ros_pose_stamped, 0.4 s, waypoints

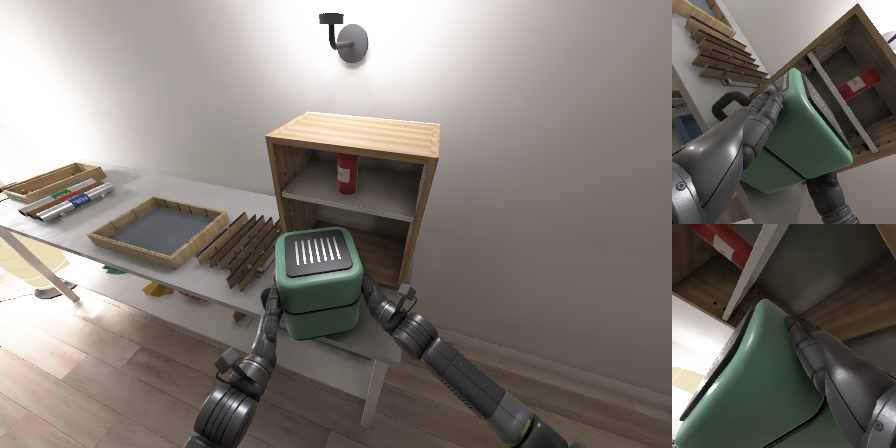R 481 2 138, 23 97 -6, 96 -24 -12, 32, tips 56 105 72, 27 147 93, 4 157 98, -18 148 94, -39 124 83. L 387 67 153, 54 -84 -6, -83 -54 12, 34, tips 55 -105 73, 26 -148 91, 4 -159 95, -18 -149 92, -40 -124 83. Base. Head 0 38. Camera 75 1 642, 79 0 -62, 0 -100 0
right_pose: {position: {x: 0.4806, y: 0.0024, z: 0.1376}, orientation: {x: -0.598, y: -0.415, z: -0.511, w: 0.457}}
right_gripper: {position: 0.0316}
right_thumb: {thumb_x: 0.0557, thumb_y: 0.1051, thumb_z: 0.0722}
right_index: {index_x: 0.0267, index_y: 0.1467, index_z: 0.0927}
right_middle: {middle_x: 0.0044, middle_y: 0.1567, middle_z: 0.0976}
right_ring: {ring_x: -0.0176, ring_y: 0.1478, ring_z: 0.0936}
right_little: {little_x: -0.0394, little_y: 0.1244, little_z: 0.0833}
left_pose: {position: {x: 0.3869, y: 0.0666, z: 0.1530}, orientation: {x: 0.661, y: -0.309, z: 0.579, w: 0.364}}
left_gripper: {position: 0.0337}
left_thumb: {thumb_x: 0.0553, thumb_y: -0.1046, thumb_z: 0.0727}
left_index: {index_x: 0.0265, index_y: -0.1480, index_z: 0.0907}
left_middle: {middle_x: 0.0042, middle_y: -0.1586, middle_z: 0.0953}
left_ring: {ring_x: -0.0178, ring_y: -0.1493, ring_z: 0.0918}
left_little: {little_x: -0.0400, little_y: -0.1243, little_z: 0.0832}
base: {forward: 0.0000, left: 0.0000, turn_left: 0.000}
head: {pan: 0.000, tilt: 0.664}

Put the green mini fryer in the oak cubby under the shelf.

right_pose: {position: {x: 0.4741, y: 0.0177, z: 0.1377}, orientation: {x: -0.589, y: -0.422, z: -0.505, w: 0.469}}
right_gripper: {position: 0.0287}
right_thumb: {thumb_x: 0.0549, thumb_y: 0.1032, thumb_z: 0.0760}
right_index: {index_x: 0.0268, index_y: 0.1417, index_z: 0.0988}
right_middle: {middle_x: 0.0045, middle_y: 0.1517, middle_z: 0.1037}
right_ring: {ring_x: -0.0179, ring_y: 0.1438, ring_z: 0.0981}
right_little: {little_x: -0.0403, little_y: 0.1215, little_z: 0.0862}
left_pose: {position: {x: 0.3892, y: 0.0486, z: 0.1538}, orientation: {x: 0.648, y: -0.321, z: 0.572, w: 0.388}}
left_gripper: {position: 0.0187}
left_thumb: {thumb_x: 0.0564, thumb_y: -0.1032, thumb_z: 0.0743}
left_index: {index_x: 0.0277, index_y: -0.1428, index_z: 0.0967}
left_middle: {middle_x: 0.0043, middle_y: -0.1532, middle_z: 0.1004}
left_ring: {ring_x: -0.0177, ring_y: -0.1449, ring_z: 0.0981}
left_little: {little_x: -0.0400, little_y: -0.1222, little_z: 0.0858}
base: {forward: 0.0001, left: 0.0000, turn_left: 0.000}
